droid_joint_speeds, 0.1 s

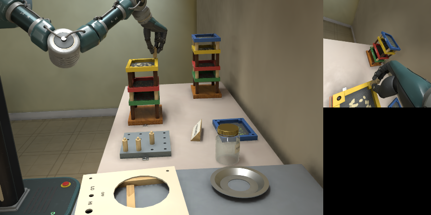R joints 49 19 -41 92 46 -80 1, 601 18 259, -1 1 -100, 72 69 0, 7, tips 15 36 124, 23 57 125, 6 59 125, -10 43 56, -22 42 51. Torso joints 671. Base. Camera 604 -1280 469, 1 94 -33, 100 -3 -4

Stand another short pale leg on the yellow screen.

[-0.05, 0.01, -0.01, 0.02, -0.03, 0.04, 0.00, 1.00, 0.000, 0.000, 0.000, 0.000, 0.000, 0.000, 0.000, 0.000, 0.000, 0.000, 0.000, 0.000, 0.000, 0.000, 0.000, 0.000, 0.000, 0.000, 0.00]
